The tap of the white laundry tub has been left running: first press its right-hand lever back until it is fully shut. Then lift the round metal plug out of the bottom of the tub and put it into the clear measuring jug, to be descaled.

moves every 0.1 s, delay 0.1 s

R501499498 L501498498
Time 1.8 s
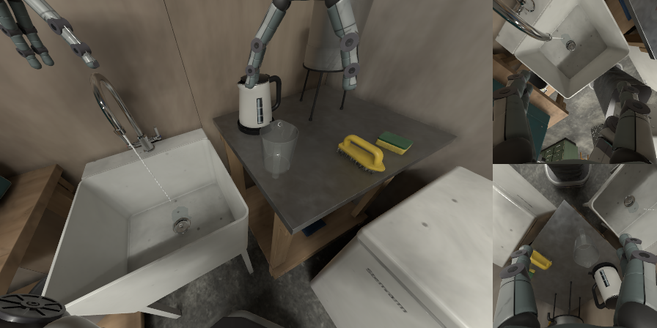C544 R520520319500600500405500532126t500425646i512574647m488574647e582485248 L414511340500600500595500468126t500575645i512426647m488426647e386485256

Lt500492504i500504502m500504502
Lt500462511i500519507m500519507
Lt500430507i500542510m500542510
Lt500407489i500554508m500554508
Lt500419476i500549503m500549503
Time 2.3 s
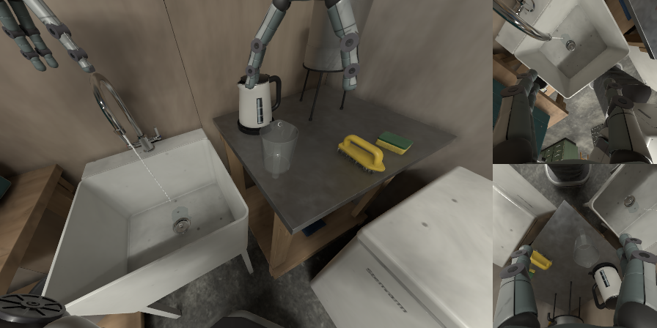C544 R520520319500600500405500532126t500425646i512574647m488574647e582485248 L414510340500600500595500468061t500528657i512451655m488451655e386485256

hold
hold
Li500510499m500511499
Lt500484489i500511498
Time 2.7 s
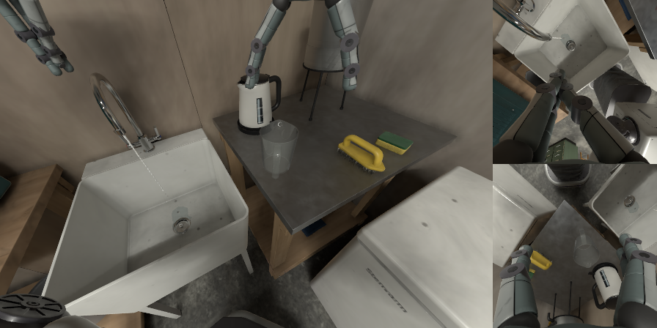C544 R520520319500600500405500532126t500425646i512574647m488574647e582485248 L414510340500600500595500468000t500480644i512477658m488477658e386485256

Lt500505502
Lt500509504m500512498
Lt500512505
Lt500512504
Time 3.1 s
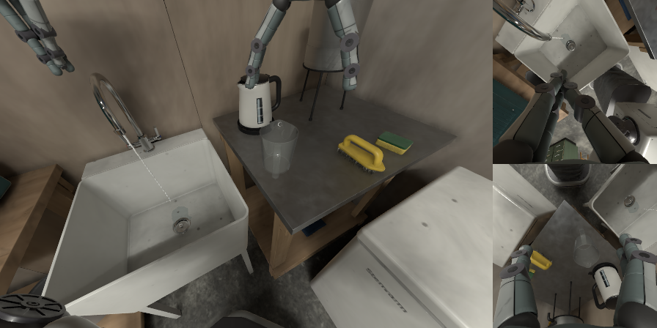C544 R520520319500600500405500532126t500425646i512574647m488574647e582485248 L414510340500600500595500468000t500487647i512483657m488483657e386485256

Lt500512504
Lt500512504
Lt500513503i500502500
Lt500513503
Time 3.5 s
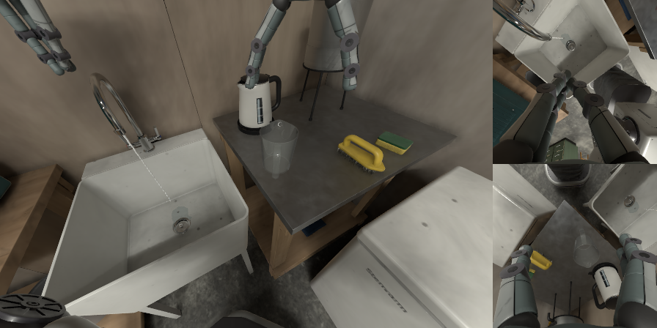C544 R520520319500600500405500532126t500425646i512574647m488574647e582485248 L414510340500600500595500468000t500500651i512487656m488487656e386485256

Lt500513502
Lt500513502
Lt500513501
Lt500511499
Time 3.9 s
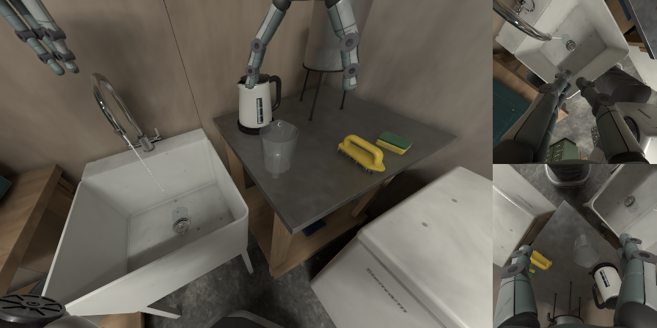C544 R520520319500600500405500532126t500425646i512574647m488574647e582485248 L414510340500600500595500468009t500514654i512488656m488487656e386485256

Lt500511499
Lt500512499
Lt500513499
L501497497t500512498
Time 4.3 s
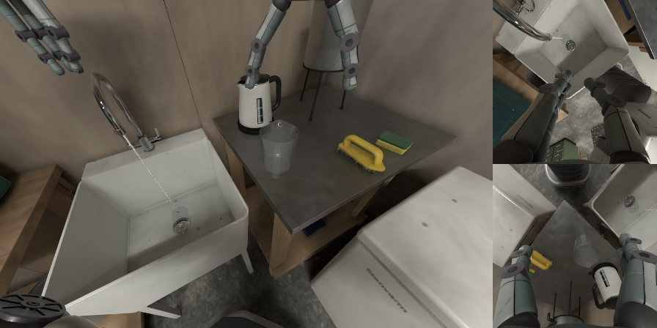C544 R520520319500600500405500532126t500425646i512574647m488574647e582485248 L414510340500600500595500468023t500527653i512488656m488487656e386485256

Lt500512498
Lt500511498
Lt500505498
hold
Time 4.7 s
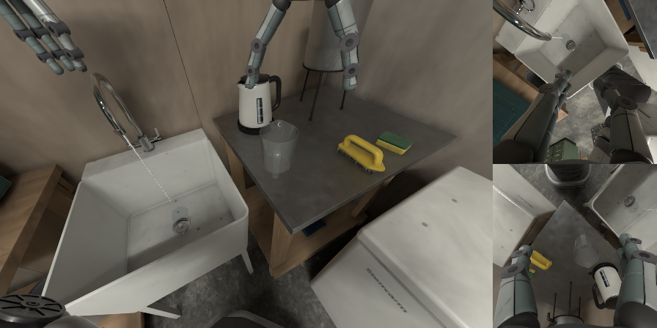C544 R520520319500600500405500532126t500425646i512574647m488574647e582485248 L414510340500600500595500468037t500542650i512488656m488487656e386485256

Lt500498498
Lt500496498
L499499497t500495498
L495500495500499500500t500493498
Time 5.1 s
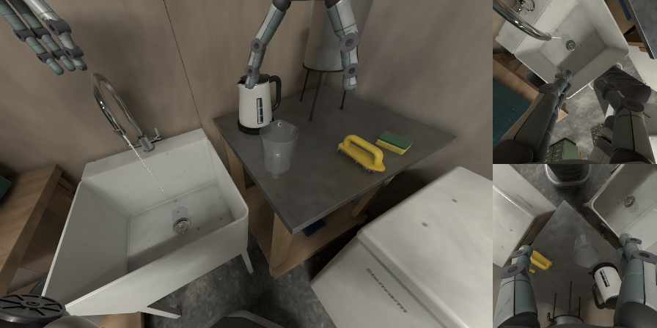C544 R520520319500600500405500532126t500425646i512574647m488574647e582485248 L414510340500600500595500468033t500538648i512488656m488487656e386485255

L491501494500498499500t500493498
L488503494501498498500t500493497
L485504492501498498500t500494497
L483506491500498498500
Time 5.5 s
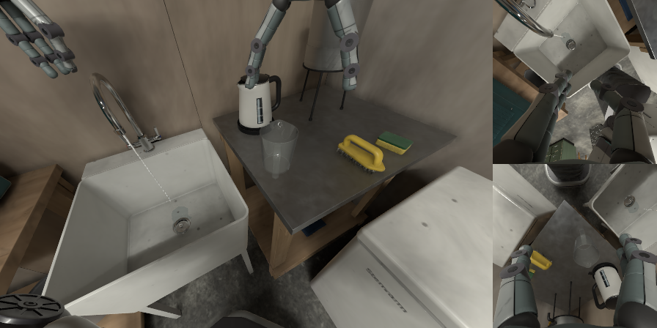C544 R520520319500600500405500532126t500425646i512574647m488574647e582485248 L409512338502600500595498470026t500531646i512488656m488487656e382488253

L482508490500497498500t500497498e489508492
L481511489500497497500t500498499e488510490
L480513488500497496500
L479516488499498496500
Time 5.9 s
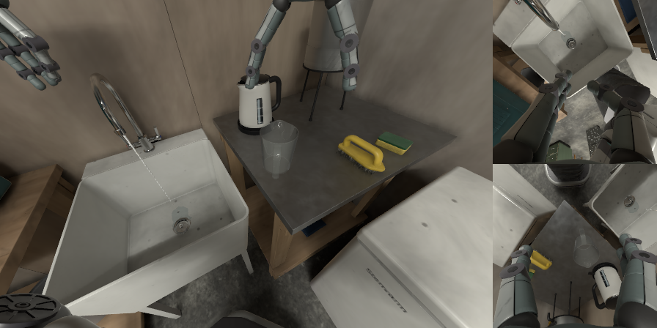C544 R520520319500600500405500532126t500425646i512574647m488574647e582485249 L401516335506600500596494474022t500527643i512488656m488487656e376493248

L479518488499498496500
L481522488499498496500t500501500
L485524488499499495500t500501501
L488527489499500495500e481529494
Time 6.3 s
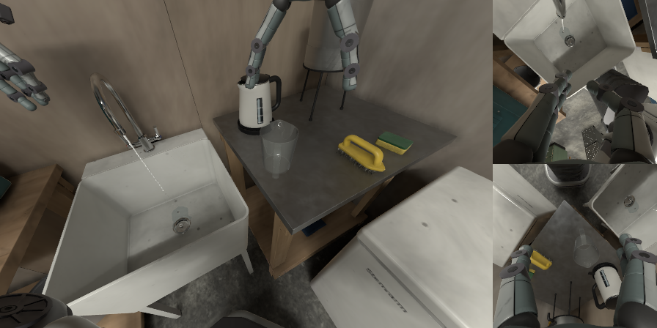C544 R520520319500600500405500532126t500425646i512574647m488574647e582485249 L392527330514599499596486477022t500527643i512488656m488487656e368502243

L492528491499501495500e481531497
L496531492499502494500e482533499
L500531493499503494500e484532501
L506532495499504495500e486534505
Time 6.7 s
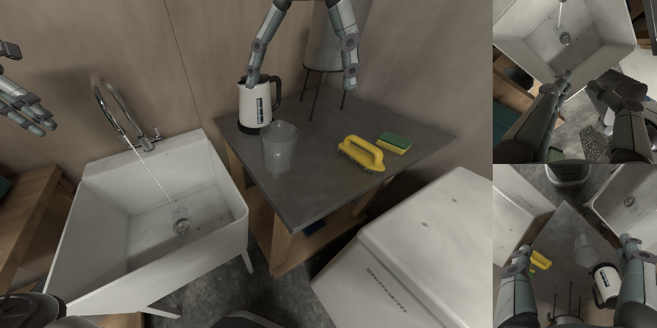C544 R520520319500600500405500532126t500425646i512574647m488574647e582485249 L390539327522598498594478475023t500528644i512488656m488487656e361516241

L512530497499506496500e488534509
L517530498499508496500e489535512
L522528499500509496500t500499499e491534515
L527525500501509497500e493533517
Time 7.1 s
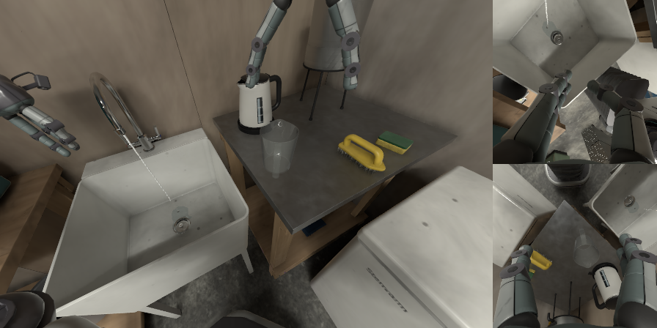C544 R521520319500600500405500532126t500425646i512574647m488574647e582485248 L395552326528596494590472467023t500527644i512488656m488487656e356531244

L531523501501510498500e496530522
L535519501502512499500e498527524
L537516501503513499500e500525525
L538512500504513500500e502522526
